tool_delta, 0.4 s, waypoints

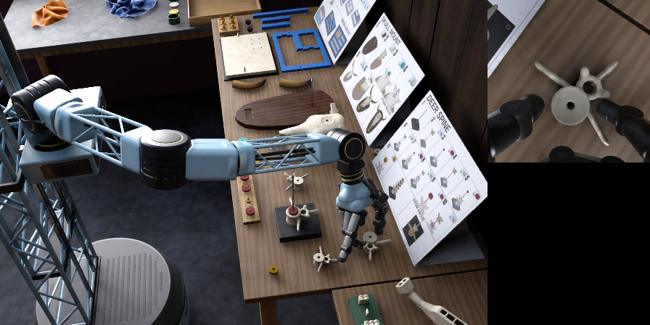R 257 1157 949, 24 91 -33, -80 0 -60, 52, tips 0 -37 176, 30 125 157, 0 38 178, -30 -25 119. Base. Camera 2041, -5 67 74, 100 8 0

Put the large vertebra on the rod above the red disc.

R501501509500500500499t500500500i500502497m500500500r500500501 B500500500
